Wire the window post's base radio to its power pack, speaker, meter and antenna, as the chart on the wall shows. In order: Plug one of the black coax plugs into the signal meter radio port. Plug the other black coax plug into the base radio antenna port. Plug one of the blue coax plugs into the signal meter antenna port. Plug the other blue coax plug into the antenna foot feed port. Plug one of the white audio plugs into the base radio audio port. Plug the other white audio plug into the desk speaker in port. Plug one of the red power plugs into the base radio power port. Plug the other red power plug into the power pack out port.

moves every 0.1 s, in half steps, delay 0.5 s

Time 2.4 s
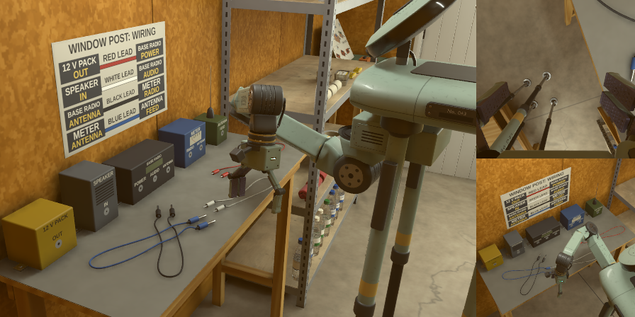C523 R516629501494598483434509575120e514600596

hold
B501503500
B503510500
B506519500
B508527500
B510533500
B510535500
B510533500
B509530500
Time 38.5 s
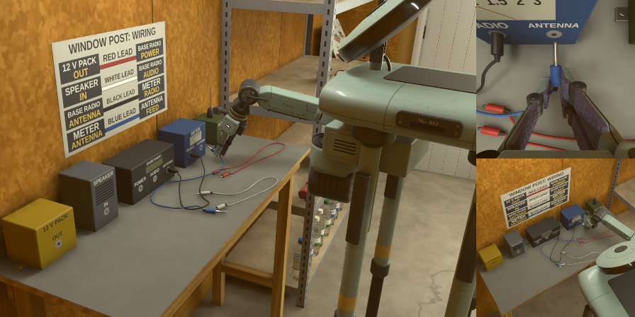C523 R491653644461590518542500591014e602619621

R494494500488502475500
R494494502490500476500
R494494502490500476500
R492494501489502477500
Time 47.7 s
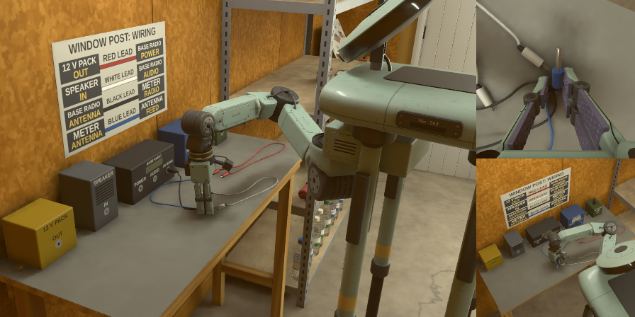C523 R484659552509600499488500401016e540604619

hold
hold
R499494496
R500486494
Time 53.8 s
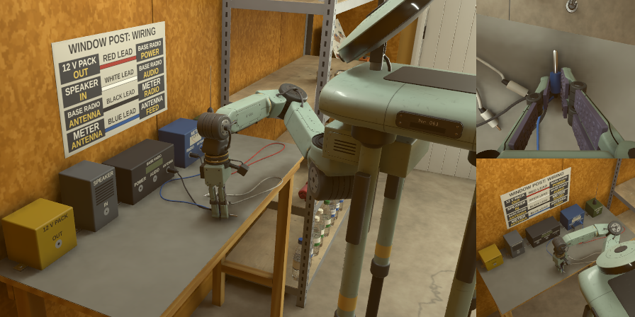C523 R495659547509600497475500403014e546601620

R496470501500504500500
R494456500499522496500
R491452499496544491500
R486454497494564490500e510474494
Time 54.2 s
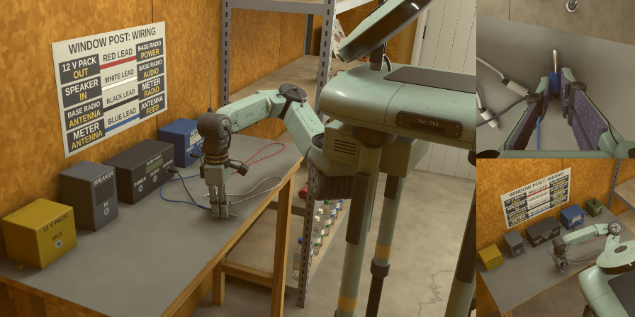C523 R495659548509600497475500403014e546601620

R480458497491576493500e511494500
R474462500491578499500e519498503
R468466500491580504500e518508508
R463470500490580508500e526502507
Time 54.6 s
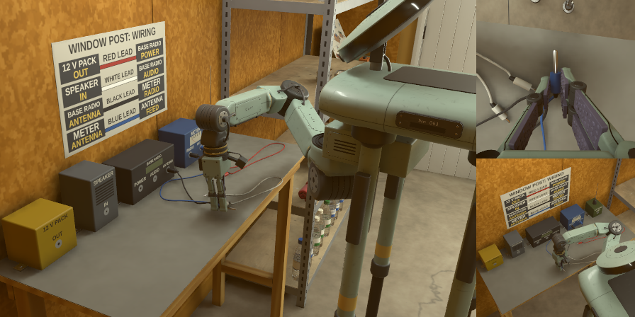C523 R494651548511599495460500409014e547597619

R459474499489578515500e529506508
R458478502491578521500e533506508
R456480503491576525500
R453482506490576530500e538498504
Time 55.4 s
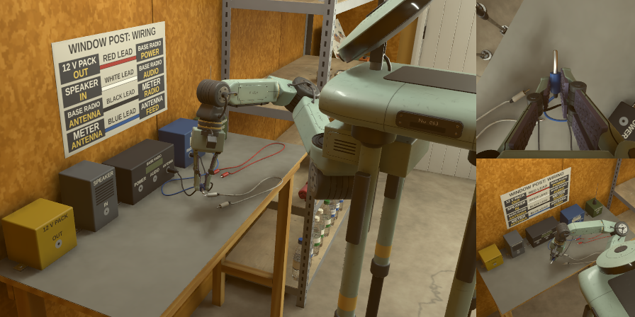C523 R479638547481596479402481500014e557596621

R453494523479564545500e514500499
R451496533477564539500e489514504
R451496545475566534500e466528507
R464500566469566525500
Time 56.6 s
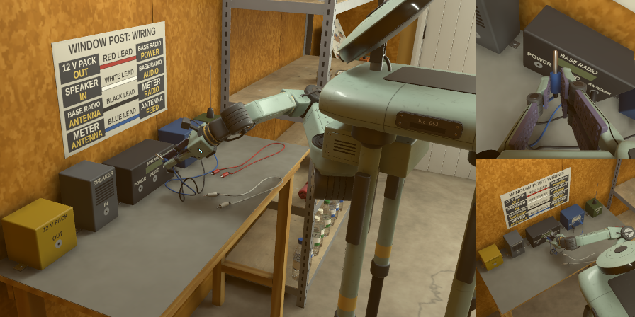C523 R460633577425561526516478596014e569605624

R558508615493526498500
R558510615493518498500
R557510611493512498500
R554510603493506498500
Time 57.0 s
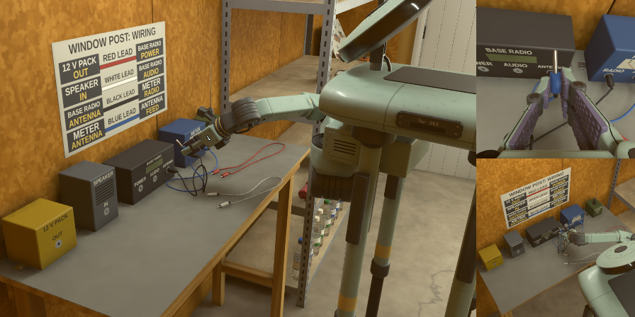C523 R471634601433563541548494588014e588610623

R550508594496500500500
R536506570
R521504543
R510502520
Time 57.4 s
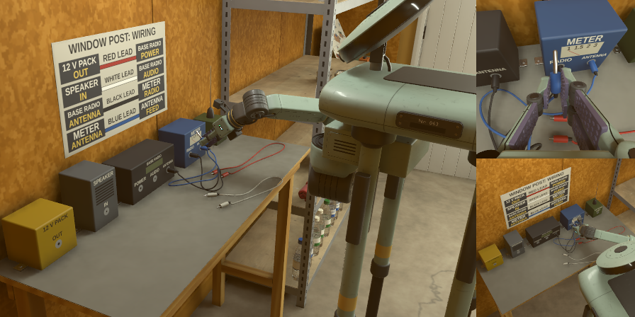C523 R484636625440566546560498580014e605618619

hold
hold
hold
hold
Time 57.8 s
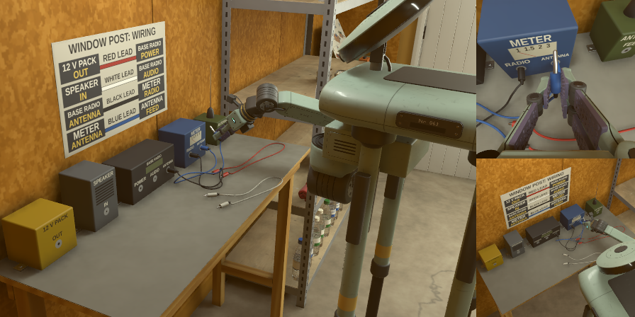C523 R492638641440567544560500580014e614625615

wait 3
R501500508
R506500521497498499500
R512500541493496494500
R518500557492494490500
R523502568491492488500
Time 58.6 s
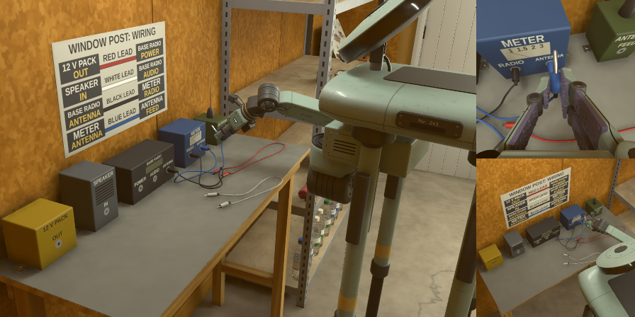C523 R492638642440567544560500580014e615625615

R527502573492492486500
R530504576491490482500
R531506572491490482500
R535512572491490482500
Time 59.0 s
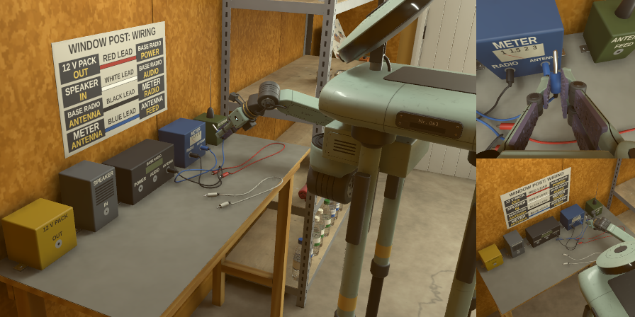C523 R494638648442570541558501581014e615625615

R540518568491490482500
R542526563491492482500
R538536558493492481500
R518546545494492485500
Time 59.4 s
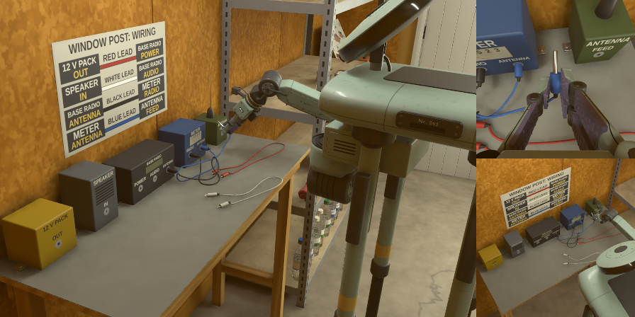C523 R499638663447579532552500585014e611622617

R496552527496494489500
R484540515
R484524509501500497500
R491508504
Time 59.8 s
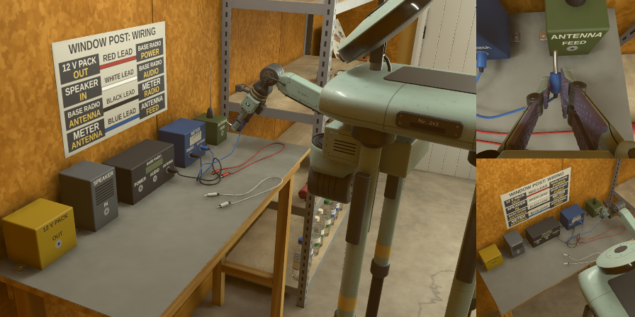C523 R508643678456587522546501589014e606621619

R496502501500500500500
hold
hold
R500500500499500498500
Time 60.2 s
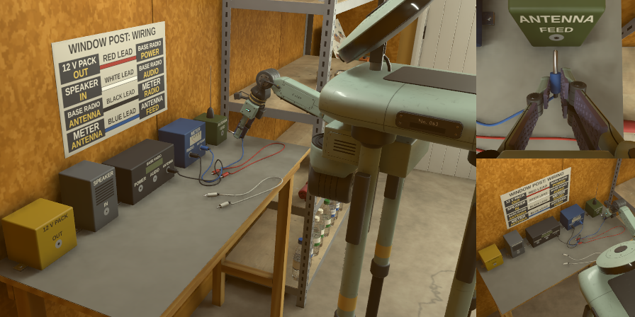C523 R507652683461590518542500591014e601623621

R498498501494500491500
R496496501491500484500
R494496502489500478500
R493496505491502478500
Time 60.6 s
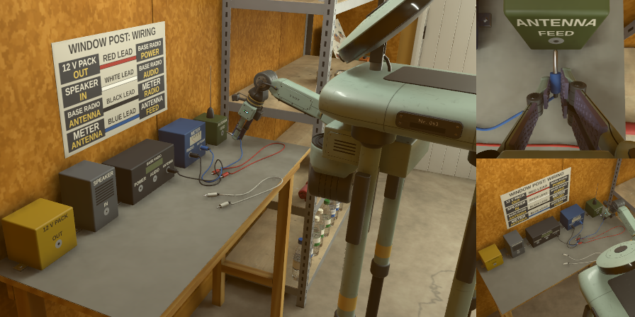C523 R506653684461590518542500591014e600623622

R493496505492502480500
R493496503492500480500
R493496503490500480500
R493496503492500480500
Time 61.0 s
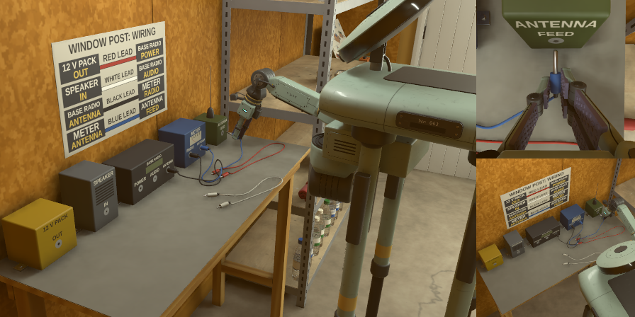C523 R506652684469594514542501591014e593618624

R491498504495502487500
R491500504
R491500506
R491500506
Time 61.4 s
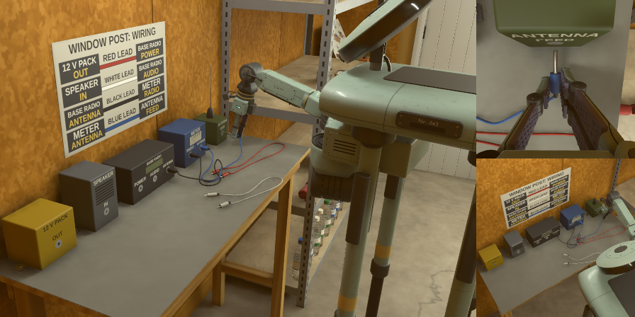C523 R504652685483598507543501590014e581613625

R491500504
R491500504
R491500504
R491500506
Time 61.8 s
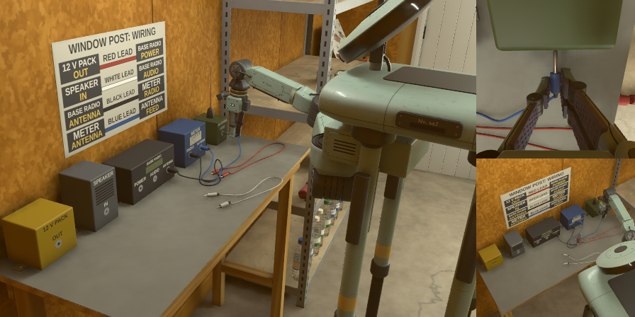C523 R502651685491600504544501590014e574611626

R490498506
R489500504
R487500505
R489500504
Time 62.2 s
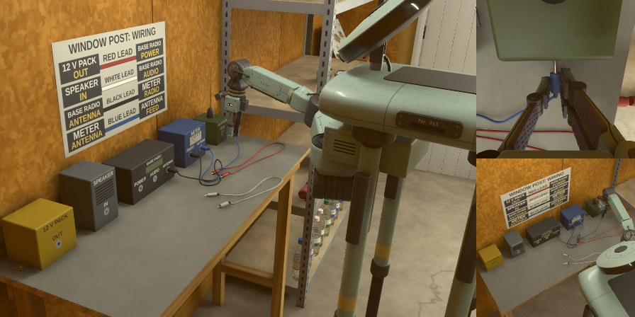C523 R500651686491600504544501590014e572611626

hold
hold
R494500502
hold
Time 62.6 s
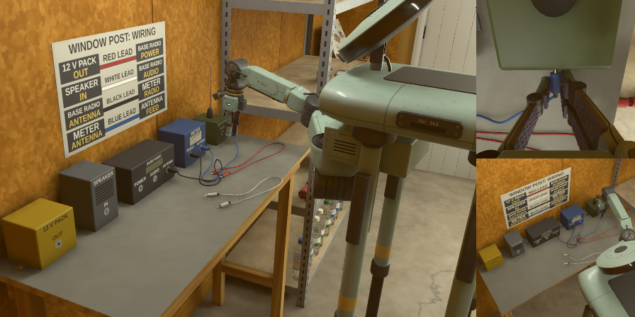C523 R499651687491600504544501590014e569611626

R494500502501500502510
R496500501501500502506
R500500500
R506502498
R509502496
R510504494
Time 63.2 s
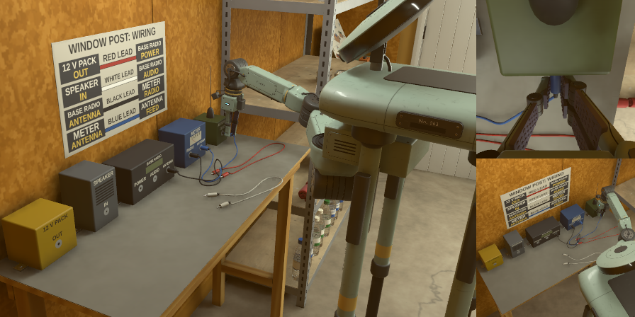C523 R498651687492600503544501590014e568611626

R512504493
hold
hold
hold
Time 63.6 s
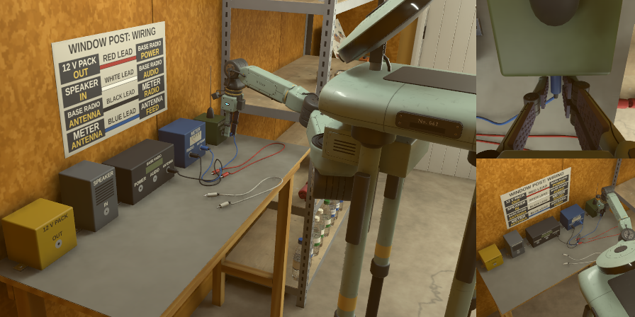C523 R498651687491600504544501590020e570611626

R500500500500500500480
hold
hold
R502500499
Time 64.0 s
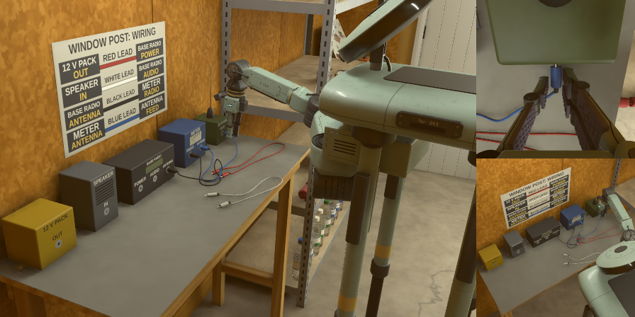C523 R500652686491600504544501590020e572611626

hold
hold
hold
hold
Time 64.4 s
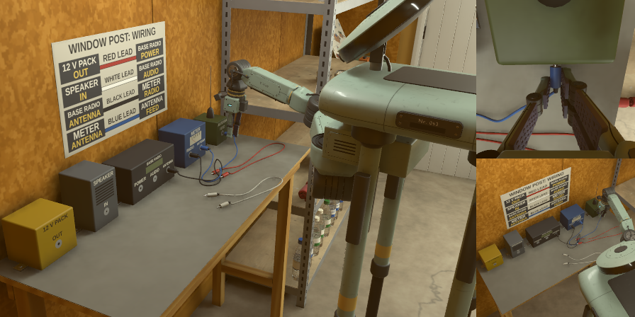C523 R500652686491600504544501590014e572611626

hold
hold
R498500501
R494500502
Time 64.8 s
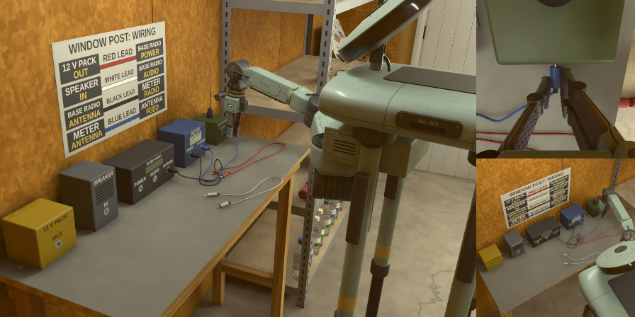C523 R500652686491599504544501590013e572611626

R491500504
R487502505
R483502507
R480502508
R478502509
R480502508
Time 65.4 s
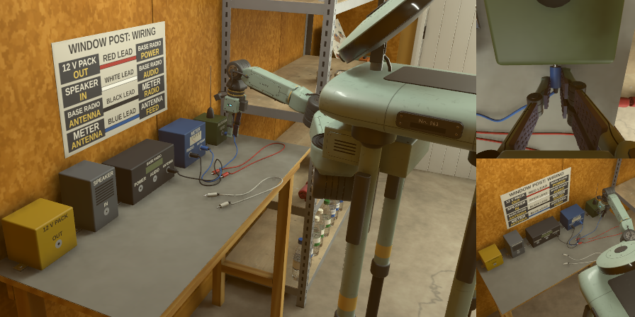C523 R500652687491600503544501590013e571611626

R483502507
hold
hold
R496502500
